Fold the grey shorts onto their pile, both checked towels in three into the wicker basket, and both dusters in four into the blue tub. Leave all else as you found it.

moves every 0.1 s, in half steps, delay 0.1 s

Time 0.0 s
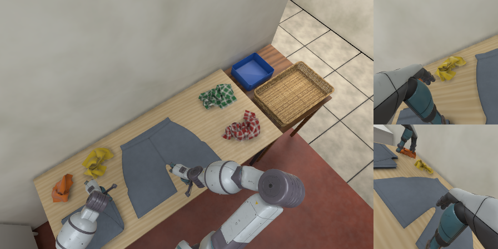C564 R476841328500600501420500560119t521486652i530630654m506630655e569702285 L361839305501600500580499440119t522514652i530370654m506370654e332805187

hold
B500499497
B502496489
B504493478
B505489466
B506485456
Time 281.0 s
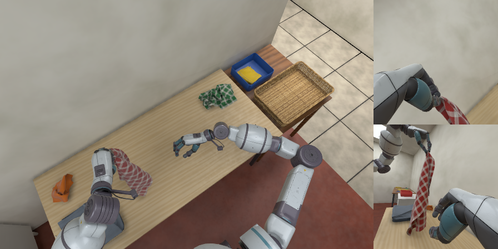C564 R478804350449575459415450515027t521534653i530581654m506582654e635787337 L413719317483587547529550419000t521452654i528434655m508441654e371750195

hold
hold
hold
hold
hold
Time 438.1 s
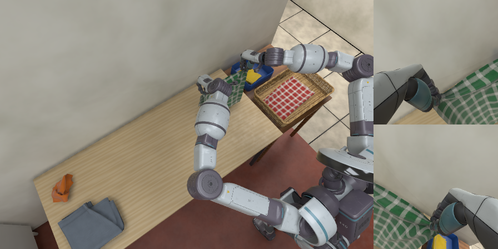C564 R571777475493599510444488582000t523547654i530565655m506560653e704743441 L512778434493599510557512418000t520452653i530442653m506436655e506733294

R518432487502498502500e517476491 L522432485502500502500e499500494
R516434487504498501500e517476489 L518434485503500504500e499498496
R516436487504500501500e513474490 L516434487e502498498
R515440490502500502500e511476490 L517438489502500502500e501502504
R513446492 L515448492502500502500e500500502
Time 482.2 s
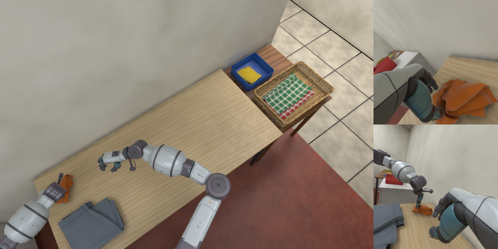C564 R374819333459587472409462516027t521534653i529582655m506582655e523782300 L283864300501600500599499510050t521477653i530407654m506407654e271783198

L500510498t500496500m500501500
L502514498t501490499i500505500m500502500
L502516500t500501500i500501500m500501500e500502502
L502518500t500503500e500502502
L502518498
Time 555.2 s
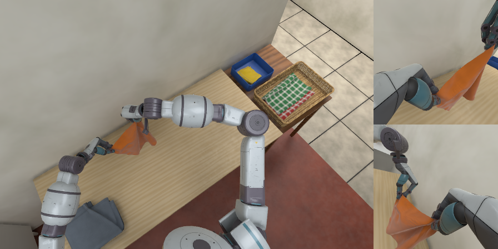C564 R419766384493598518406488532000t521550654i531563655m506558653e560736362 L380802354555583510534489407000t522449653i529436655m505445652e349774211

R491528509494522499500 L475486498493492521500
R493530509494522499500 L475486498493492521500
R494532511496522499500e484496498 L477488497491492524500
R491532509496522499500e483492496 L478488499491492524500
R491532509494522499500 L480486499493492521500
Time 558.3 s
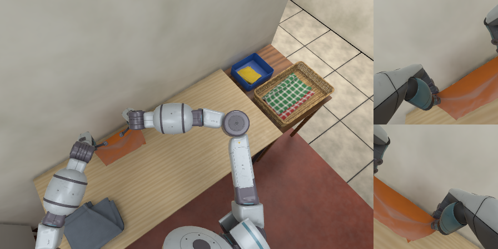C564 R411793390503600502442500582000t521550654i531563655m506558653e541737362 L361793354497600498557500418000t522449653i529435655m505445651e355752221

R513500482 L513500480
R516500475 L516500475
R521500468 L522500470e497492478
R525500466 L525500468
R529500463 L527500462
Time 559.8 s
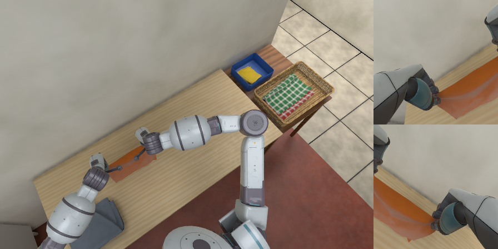C564 R432794361503600502442500582000t521550654i531563655m506558653e560733361 L381794325497600499557501418000t522449653i529435655m505445651e351752200

R532506455e520496497 L532506457
R530506459e518496497 L530508459
R528508461e516496498 L528510459
R528516461e514500498 L528516459
R528526461e512504500 L527524464
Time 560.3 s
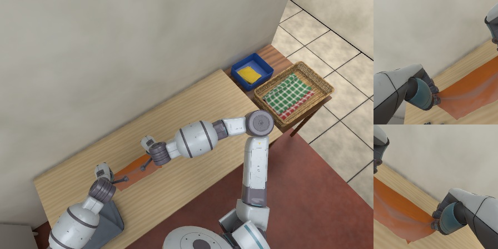C564 R440796349503600502442500582000t521550654i531563655m506558653e565732360 L389796314497600499557501418000t522449653i529435655m505445651e350753192

R520534473 L520534475
R510540488 L508540487
R495546507 L495546507
R483546521 L483546523e498512512
R476542530 L479544532
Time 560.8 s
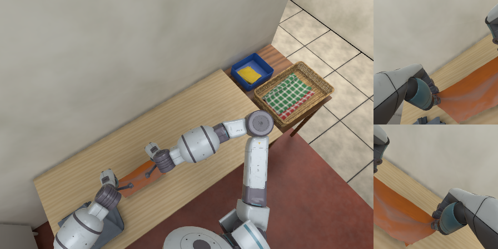C564 R442806346503600502442500582000t521550654i531563655m506558653e566736361 L392806310497600499557500418000t522449653i529435655m505445651e349757189

R477538532e481516507 L477538532
R477534534e483514507 L477532532
R477532534e483516507 L475532534500500500500
R475532534e483522509 L475532536
R475532536e483518507 L473532536
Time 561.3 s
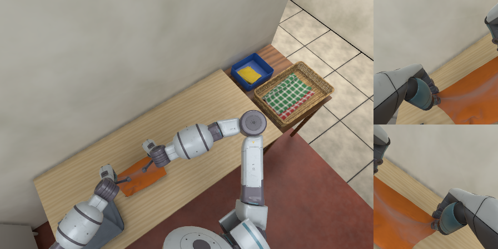C564 R436815354504600502442501582000t521550654i531563655m506558653e561740363 L385815319497600498557500418000t522449653i529435655m505445651e349760194

R473532536 L473530536
R475530534 L475530534
R475530534 L475530534
R475530534 L475530534
R475530536e481516505 L475530536e504508524
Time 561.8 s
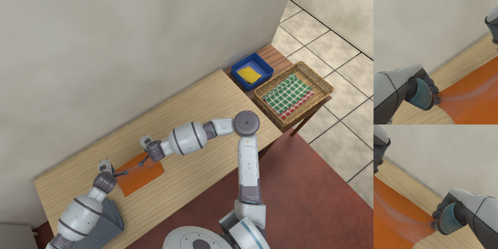C564 R430824364504600502442501582000t521550654i531563655m506558653e556746365 L379824329497600497557499418000t522449653i529435655m505445651e349764201

R475530536e478514503 L475530536e502506526
R475530534e478514503 L473528536e500510526
R475530534 L475530534e500512526
R475530534 L475530534
R475530534 L475528534
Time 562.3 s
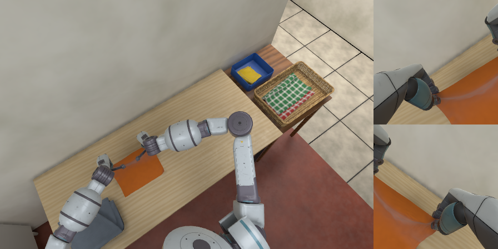C564 R423832374504600502442501582000t521550654i531563655m506558653e550750366 L372832338498600497557499418000t522449653i529435655m505445651e349766208

R475526532 L477526532
R478526530 L480524529
R484520525e484508500 L482522525
R485518521 L485516522
R488512516 L488512516
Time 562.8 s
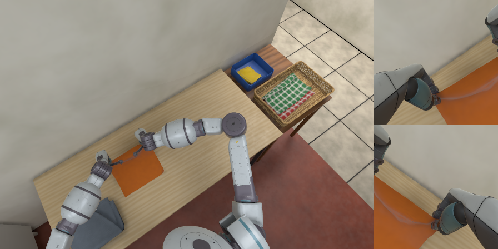C564 R417838381504600502442501582000t521550654i531563655m506558653e544755367 L366838346498600498557499418000t522449653i529435655m505445651e350770214

R492512511 L492512511
R495506509 L495506507
L498502502
hold
hold
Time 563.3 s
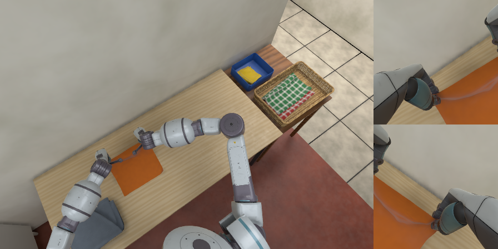C564 R416840384503600502442500582000t521550654i531563655m506558653e542757367 L365840348497600498557500418000t522449653i529435655m505445651e351772216

hold
hold
R505502491502500502500 L503502493502500502500
R509502482505500503500 L507504483505500503500e497496482
R516506473507500505500 L512506472507500505500
R519506467509500507500 L517508467511500506500
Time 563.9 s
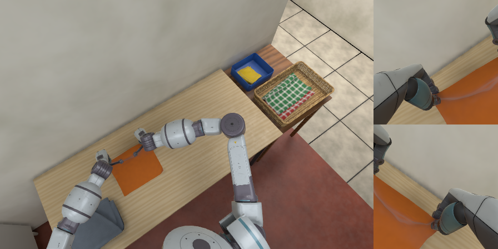C564 R417841382502600504442498582000t521550654i531563655m506558653e543756368 L366841347496600499557502418000t522449653i529435655m505445651e350772214

R523518462509500507500 L521520462511500508500
R521512462509500509500 L519516463511500508500
R523514462511502508500 L519516463511500508500
R524516460511500508500e514510502 L521520462511500508500e494514462
R525518462511500508500e508510501 L521520464511498508500
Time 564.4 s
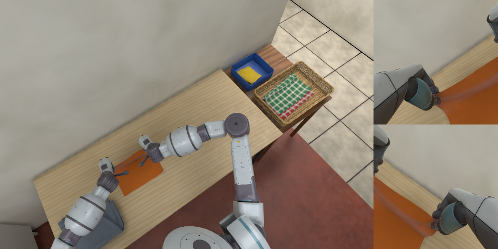C564 R422844373495599513443487581000t521550654i531563655m506558653e549759368 L370844338489599510556514419000t522449653i529436655m505445651e348776204

R525520464511500506500 L521520464511500508500
R521516466511500506500 L519520467511500508500
R523524464509500507500 L521526466509500507500
R521526464509500507500e503522504 L520524469509500507500e502514486
R521528466509500507500e498520502 L520526469509500507500e501520480
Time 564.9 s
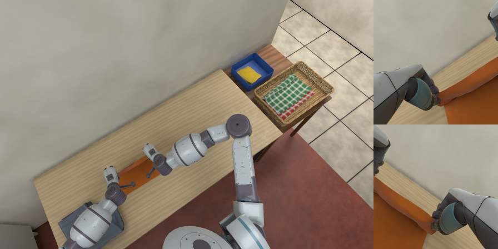C564 R427848364488597523444474579000t521550654i531563655m506558653e552764369 L375849329482596520555527421000t522449653i529436655m505446651e347781195

R521526468509500507500e498524502 L520526469509500507500
R520526469509500507500e496524503 L520528469509500505500
R521532468509500507500 L520530469507500505500
R520528469509500505500 L518528471507500505500
R520530471507502505500 L518528471507500505500
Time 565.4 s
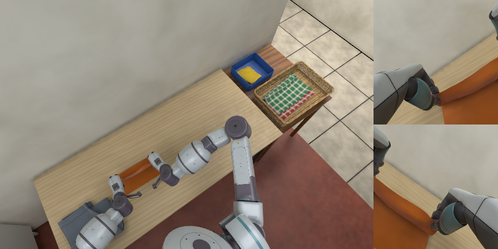C564 R433855355482593531446464576000t521550654i531563655m506557653e551770370 L380856321476593528553536424000t522449653i529436655m505446651e347787189

R520530471505500505500e490526500 L518530471507500505500
R520530473505500503500 L518528473505500503500
R516524473505500503500 L516526475505500503500
R513524480504500501500 L513522480
R510516486504500501500 L508516487502500502500e501508496
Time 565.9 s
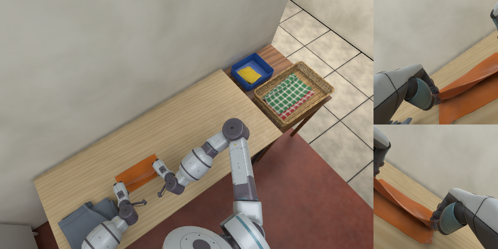C564 R438863348478591536448458574000t521550654i531563655m506557653e549778370 L385863314473591533552542426000t522449653i529436655m505446651e348793185

R505508491 L503508493
hold
R500500500
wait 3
R500504500 L502504500
R500508500 L502508498
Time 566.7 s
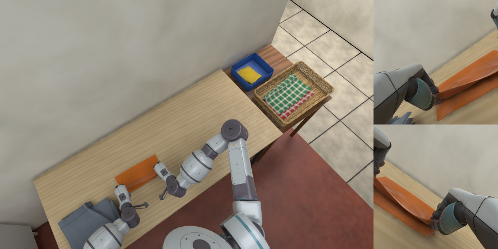C564 R439865346478590538448457573000t521550654i531563655m506557653e548780370 L386865312472590534551543426000t522449653i529436655m505446651e348794184

R502512498 L503512495
R502510498e494502499 L503512495
R502510498 L503510495
R500508498 L502510498
R500508498
